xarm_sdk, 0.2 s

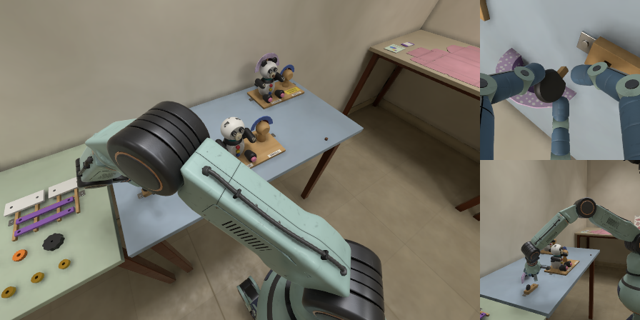R 542 219 75, 31 -52 -79, 32 84 -43, 31, tips 0 -25 146, 18 10 145, -21 13 146. Base. Head -31 52. Camera 37 172 675, 53 -32 -79, -51 -86 0
arm.set_servo_cartesian([541.5, 218.6, 75.0, -151.6, 25.7, 172.3])
arm.set_gripper_position(185)
arm.move_thumb(0.0, -24.8, 146.2)
arm.move_index(18.0, 10.0, 145.3)
arm.move_middle(-21.3, 13.3, 146.1)
base.move(0.0, 0.0, 0.0)
head.move(-31.0, 52.0)

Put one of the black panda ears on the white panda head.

arm.set_servo_cartesian([536.4, 224.3, 76.8, -150.0, 33.0, 186.6])
arm.set_gripper_position(98)
arm.move_thumb(0.0, -21.8, 145.2)
arm.move_index(18.8, 10.7, 145.4)
arm.move_middle(-18.8, 10.2, 145.1)
base.move(0.1, 0.0, 0.0)
head.move(-30.9, 52.0)
